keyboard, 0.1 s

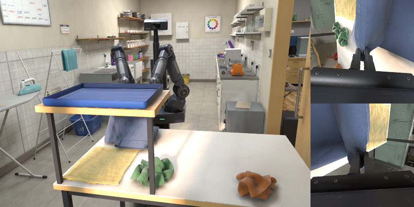R -242 452 1476, -12 64 -76, -10 -76 -64, 7. L -40 451 1444, -12 65 -75, 10 76 64, 7. Base. Camera 1415, -1 27 96, 100 3 0

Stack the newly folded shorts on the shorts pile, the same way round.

R> d1 f4 w4 x1 L> d1 f4 w4 x1
